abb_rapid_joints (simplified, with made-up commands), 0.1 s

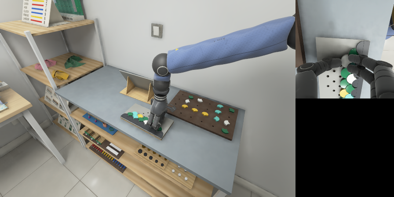R joints 107 18 -115 109 -66 11 26, 672 21 29, -3 2 -100, -90 44 4, 14, tips 0 -19 159, 15 18 160, -15 17 160. Torso joints 602. Camera 142 8 629, 78 10 -62, 13 -99 0
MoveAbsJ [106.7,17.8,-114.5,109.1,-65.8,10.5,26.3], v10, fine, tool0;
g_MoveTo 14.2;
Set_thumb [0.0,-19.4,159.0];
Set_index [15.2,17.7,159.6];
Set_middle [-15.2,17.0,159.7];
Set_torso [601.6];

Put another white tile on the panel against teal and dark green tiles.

g_MoveTo 0.0;
Set_thumb [0.0,-17.4,158.0];
Set_index [15.2,16.7,159.6];
Set_middle [-15.2,16.0,159.7];
